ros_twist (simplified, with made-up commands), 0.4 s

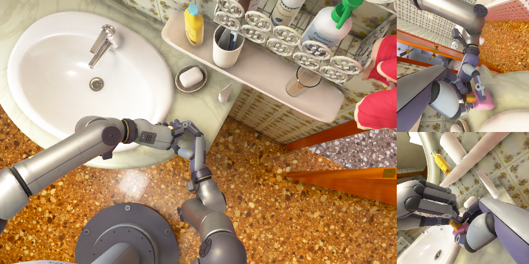R 598 -172 47, 34 91 -22, 94 -33 9, 21, tips 17 34 136, 24 71 137, 6 71 138, -13 69 133. L 600 -170 88, 49 -19 -85, 23 97 -9, 17, tips 15 -34 136, 24 -70 138, 5 -65 137, -13 -64 134. Camera 483 -284 1039, 13 3 -99, 21 -98 0

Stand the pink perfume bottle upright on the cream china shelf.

right_twist: {linear: {x: 0.000, y: 0.001, z: 0.004}, angular: {x: 0.00, y: 0.00, z: 0.00}}
right_gripper: {position: 0.006}
right_thumb: {thumb_x: 0.000, thumb_y: 0.000, thumb_z: 0.000}
right_index: {index_x: 0.000, index_y: 0.000, index_z: 0.000}
right_middle: {middle_x: 0.000, middle_y: 0.000, middle_z: 0.000}
right_ring: {ring_x: 0.000, ring_y: 0.000, ring_z: 0.000}
left_twist: {linear: {x: 0.004, y: 0.072, z: 0.145}, angular: {x: 0.00, y: 0.00, z: 0.00}}
left_gripper: {position: 0.033}
left_thumb: {thumb_x: 0.003, thumb_y: 0.017, thumb_z: 0.000}
left_index: {index_x: 0.001, index_y: -0.017, index_z: 0.000}
left_middle: {middle_x: 0.000, middle_y: -0.024, middle_z: 0.000}
left_ring: {ring_x: -0.004, ring_y: -0.026, ring_z: 0.000}
